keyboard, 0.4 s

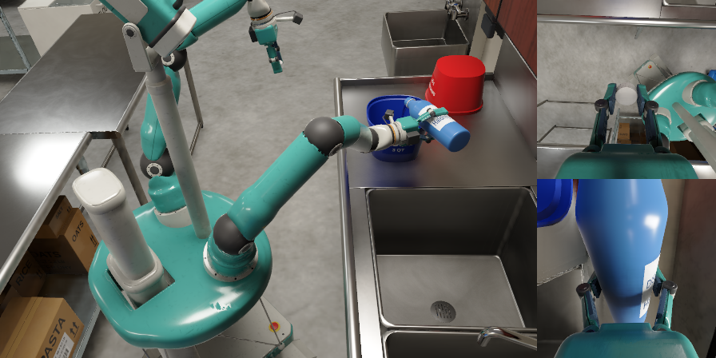R 429 806 1052, 97 0 23, -1 -100 3, 68. L -34 639 1178, 20 98 2, -8 3 -100, 32. Camera 1902, -7 68 73, 100 10 0

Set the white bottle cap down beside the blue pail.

R> f20 w1 i14 j5 x9 L> x32
